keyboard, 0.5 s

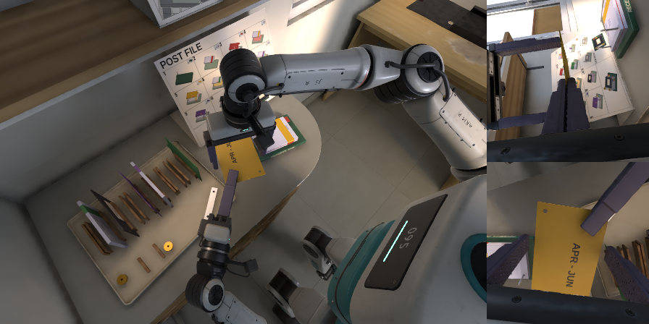R 12 502 270, 1 100 0, -95 1 -32, 117. L -2 517 223, 20 0 98, 0 100 0, 1. Camera 1507, 4 89 45, 100 -5 0

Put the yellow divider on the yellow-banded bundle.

R> f8 L> x1
